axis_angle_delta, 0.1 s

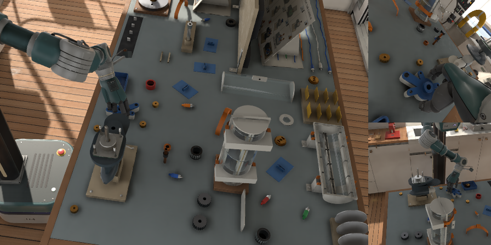R 476 -96 41, 1 -1 -100, 52 -86 1, 67, tips 15 6 124, 24 88 126, 6 88 125, -10 41 66, -22 39 60. Camera 596 -1042 1163, 9 62 -78, 100 -3 9

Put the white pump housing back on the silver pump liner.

position: 0.0 0.0 -1.7; rotation: -0.03 -0.99 0.15 0.1; gripper: 6.7; thumb: 0.0 -0.1 0.0; index: 0.0 0.0 0.0; middle: 0.0 0.0 0.0; little: 0.0 0.0 0.0
